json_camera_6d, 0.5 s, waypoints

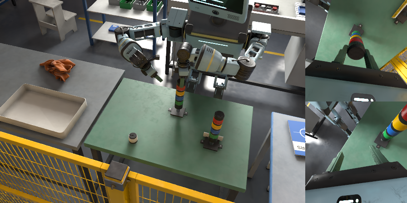R 28 -156 1630, 52 38 76, 43 65 -62, 78. L 160 -110 1518, -1 70 72, 1 72 -70, 49. Base. Camera 2063, 1 -70 -72
{"right": {"position": [0.028, -0.156, 1.630], "rotation": [0.735, -0.656, -0.173, 0.433, 0.650, -0.625], "gripper": 0.078}, "left": {"position": [0.160, -0.110, 1.518], "rotation": [1.000, 0.001, 0.017, 0.011, 0.716, -0.698], "gripper": 0.049}, "base": [0.000, 0.000, 0.000]}

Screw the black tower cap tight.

{"right": {"position": [0.028, -0.156, 1.630], "rotation": [0.735, -0.656, -0.173, 0.433, 0.650, -0.625], "gripper": 0.078}, "left": {"position": [0.160, -0.110, 1.518], "rotation": [0.687, -0.513, 0.515, 0.727, 0.494, -0.477], "gripper": 0.060}, "base": [0.000, 0.000, 0.000]}
